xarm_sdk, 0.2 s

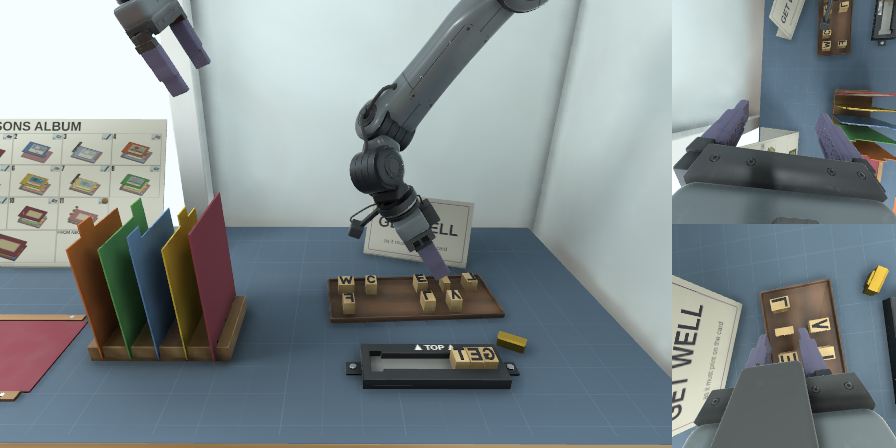R 202 -381 55, -12 -53 -84, -98 22 0, 42. L 372 2 372, 13 -45 -89, -88 36 -31, 94. Base. Camera -403 -20 442, 87 -25 -41, -28 -96 0
right.set_servo_cartesian([201.9, -380.6, 55.4, 179.8, -32.9, -102.7])
right.set_gripper_position(378)
left.set_servo_cartesian([372.5, 1.7, 372.4, -160.5, -20.1, -119.4])
left.set_gripper_position(850)
base.move(0.0, 0.0, 0.0)

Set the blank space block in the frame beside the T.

right.set_servo_cartesian([200.3, -388.5, 43.4, 180.3, -33.1, -102.4])
left.set_servo_cartesian([372.4, 1.7, 372.4, -160.5, -20.1, -119.4])
base.move(-0.1, 0.0, 0.0)
